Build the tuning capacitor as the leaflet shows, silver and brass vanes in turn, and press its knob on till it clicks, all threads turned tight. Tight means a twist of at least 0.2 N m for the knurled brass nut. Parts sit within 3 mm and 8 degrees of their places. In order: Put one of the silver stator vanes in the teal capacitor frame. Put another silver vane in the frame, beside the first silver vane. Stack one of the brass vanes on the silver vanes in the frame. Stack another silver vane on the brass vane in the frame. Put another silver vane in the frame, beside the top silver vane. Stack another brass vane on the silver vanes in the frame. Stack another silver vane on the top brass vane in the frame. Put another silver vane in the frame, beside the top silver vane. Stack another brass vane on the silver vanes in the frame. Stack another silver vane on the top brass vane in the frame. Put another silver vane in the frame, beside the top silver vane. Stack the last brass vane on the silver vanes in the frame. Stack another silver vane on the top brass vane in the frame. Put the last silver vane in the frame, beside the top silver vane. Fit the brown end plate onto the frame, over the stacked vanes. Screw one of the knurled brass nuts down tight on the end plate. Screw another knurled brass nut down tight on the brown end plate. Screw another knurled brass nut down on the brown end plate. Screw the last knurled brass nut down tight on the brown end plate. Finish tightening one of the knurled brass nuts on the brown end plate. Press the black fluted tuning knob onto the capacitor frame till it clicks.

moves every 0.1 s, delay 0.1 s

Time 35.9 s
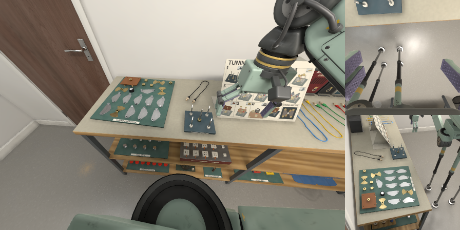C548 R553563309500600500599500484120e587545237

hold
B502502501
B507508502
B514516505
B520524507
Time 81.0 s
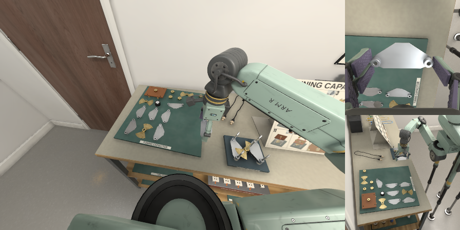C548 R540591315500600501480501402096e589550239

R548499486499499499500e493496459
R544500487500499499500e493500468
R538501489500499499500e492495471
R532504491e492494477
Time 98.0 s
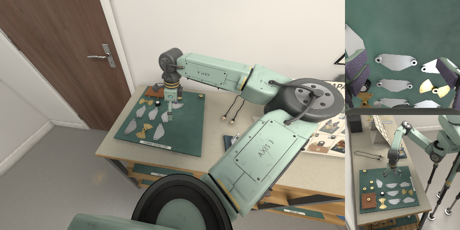C548 R499605354501600499482499402108e570545299

R486515509501504501500
R493515505
R498509502
hold
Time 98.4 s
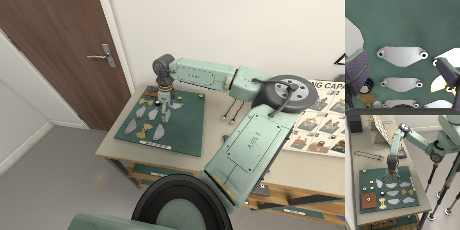C548 R495611357500600500478500402108e567547304

R500500500
hold
R500501500
R501509500500501500500
R501517500
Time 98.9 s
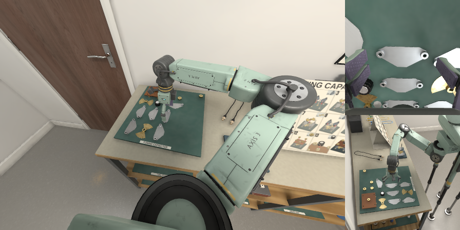C548 R495611357500600500478500402108e568548304

R500518500
R499514500
R500508500
hold
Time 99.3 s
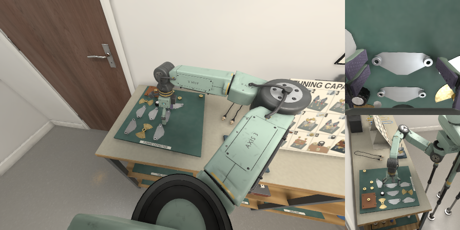C548 R495618357500600500478500403108e568550305

hold
hold
R500500500500500500480
hold
hold
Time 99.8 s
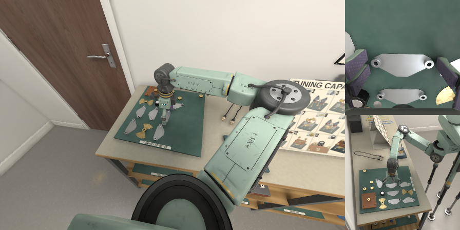C548 R495619357500600500478500403107e568550304

hold
hold
hold
hold
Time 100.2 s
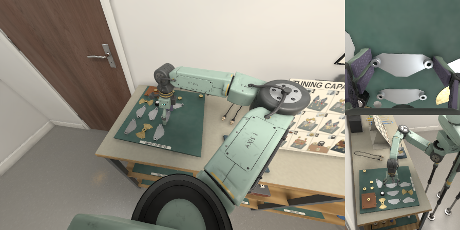C548 R495619357500600500478500403097e568550304

hold
hold
hold
R500488500
R501475499
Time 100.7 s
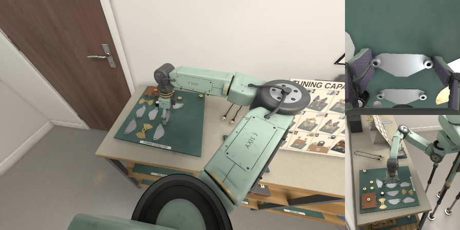C548 R495617357500600500478500403096e568549304

R508466495
R518464490e512501486
R534471481499499500500e525509473
R548482474e531507459
